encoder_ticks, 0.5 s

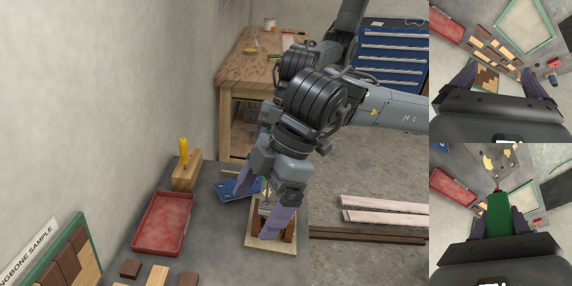R joints 11 -8 -49 89 -15 -79 16, 391 166 1153, 25 28 -93, -76 65 0, 46. L joints -1 3 8 111 35 -89 -26, 467 372 1192, 36 10 -93, -28 96 0, 94. Torso joints 786. Base. Camera 556 732 1564, -5 -84 -55, -100 6 0
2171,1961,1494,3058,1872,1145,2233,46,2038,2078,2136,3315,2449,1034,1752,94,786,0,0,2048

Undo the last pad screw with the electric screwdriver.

2183,1957,1507,3075,1778,1122,2316,36,2038,2077,2136,3314,2449,1034,1751,94,786,0,0,2048
